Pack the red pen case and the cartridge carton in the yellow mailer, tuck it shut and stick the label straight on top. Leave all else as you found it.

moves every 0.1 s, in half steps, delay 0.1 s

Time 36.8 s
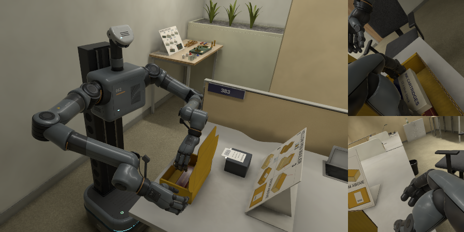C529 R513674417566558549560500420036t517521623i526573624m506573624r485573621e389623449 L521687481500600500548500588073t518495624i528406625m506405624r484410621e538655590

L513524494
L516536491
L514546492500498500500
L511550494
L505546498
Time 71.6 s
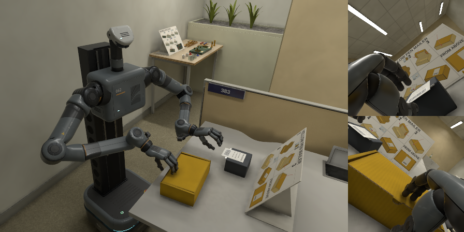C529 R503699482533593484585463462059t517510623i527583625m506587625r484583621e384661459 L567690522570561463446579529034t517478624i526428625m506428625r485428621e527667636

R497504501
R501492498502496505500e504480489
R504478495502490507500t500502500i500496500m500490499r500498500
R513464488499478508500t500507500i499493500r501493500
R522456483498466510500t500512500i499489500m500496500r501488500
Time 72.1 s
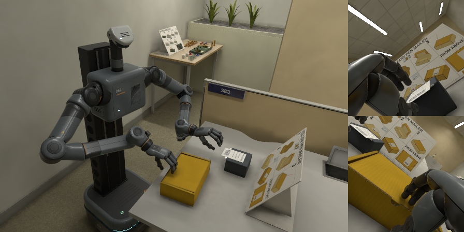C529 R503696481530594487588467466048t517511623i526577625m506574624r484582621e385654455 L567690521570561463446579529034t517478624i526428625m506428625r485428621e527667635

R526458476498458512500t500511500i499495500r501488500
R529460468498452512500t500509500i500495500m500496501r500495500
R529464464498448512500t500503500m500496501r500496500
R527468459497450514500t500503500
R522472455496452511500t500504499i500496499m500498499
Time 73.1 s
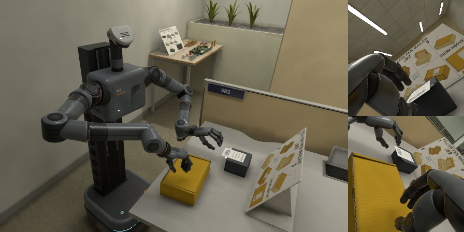C529 R515681458511599500584491553025t517526623i525568625m506567624r486568621e403625447 L567690521570561463446579529034t517478624i526428625m506428625r485428621e527667635

R513504445497448514500e580520503
R511504449498454512500
R508508456498464510500
R505506470497476507500
R502504484496486505500
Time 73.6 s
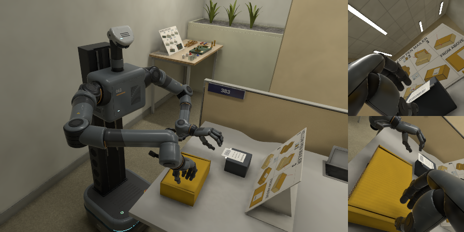C529 R517682446501600501560498580025t517526623i525568625m506567625r486568621e421630449 L567690522570562463446579529034t517478624i526428625m506428625r485428621e527667635

R501502492
hold
R500500500500500500500
hold
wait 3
R497500501
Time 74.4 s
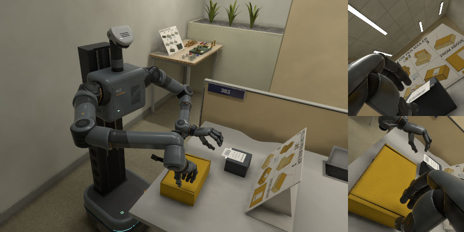C529 R517682445500600500557500582025t517526623i525568625m506567625r486568621e423630449 L567690522570561463446579529034t517478624i526428625m506428625r485428621e527667635

hold
hold
hold
L504502500
L510506497
L518512492
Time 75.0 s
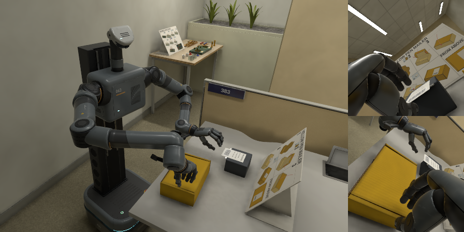C529 R517682445500600500557500582025t517526623i525568625m506567625r486568621e423630449 L568691521570561463446579529034t517478624i526428625m506428625r485428621e527668635

L525516490
L530516488
L533514487
L531510486
L527504487t500496500i500503500m500503500r500503500
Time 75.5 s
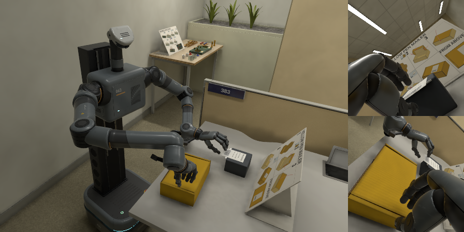C529 R517682445500600500557500582025t517526623i525568625m506567625r486568621e423630449 L576695518570561463446579529034t517478624i526428625m506428625r485428621e528669631

L524502488t500494500i500505500m500506500r500505500
L519500490t500494500i500505500r500505500e508496486
L512498492t500495500i500505500m500506500r500506500e508494490
L508496497t500496500i500505500m500506500r500506500
Lt499496500i500505500m500506500r500506500
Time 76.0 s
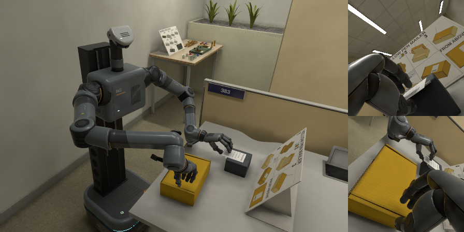C529 R517682445500600500557500582025t517526623i525568625m506567625r486568621e423630449 L580695515570562463446579529018t517471624i525435625m506436625r486436621e530668629

L500494500t499496500i499505500m500506500r501506500
Lt500495500i499505500m500506500r501506500
L500496500t500495500i499506500m500506500r501506500
L500496500t500495500i499506500m500506500r501506500
L500496500t500495500i499506500m500505500r500505500
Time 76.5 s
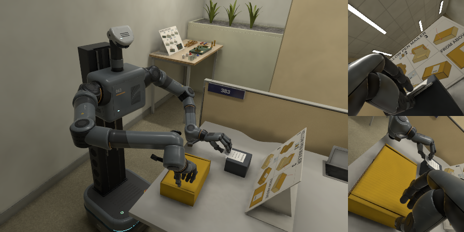C529 R517682445500600500557500582025t517526623i525568625m506567625r486568621e423630449 L580694515570562463446579529003t517464624i524444625m506446625r487445621e530668629

L500496500t500495500i500505500
Lt500497499i500502499m500502499r500504499
Lt501493497i500504498m500504498r500505499
Lt502488495i500506497m500505497r500502499
Lt502487495r500502499
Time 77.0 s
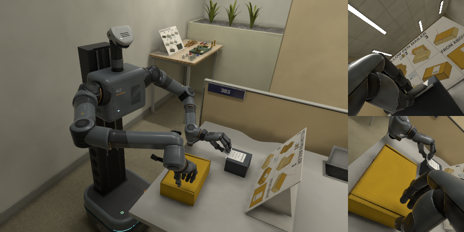C529 R517682445500600500557500582025t517526623i525568625m506567625r486568621e423630449 L581693515570561463446579529000t517462623i524448624m506448625r487449621e530668629

Lt502486495i500506497m500505497
Li500506498
L497494501
L497488503
L495476502
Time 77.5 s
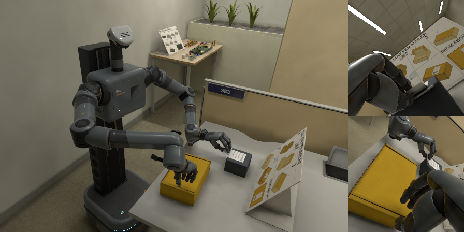C529 R517682445500600500557500582025t517526623i525568625m506567625r486568621e423630449 L580692515570562463446579529000t517460623i524448625m506448625r487450621e530667629

L494464504
L494450504t501489496
L490440503
L485434501e511478504
L479434494e512482496
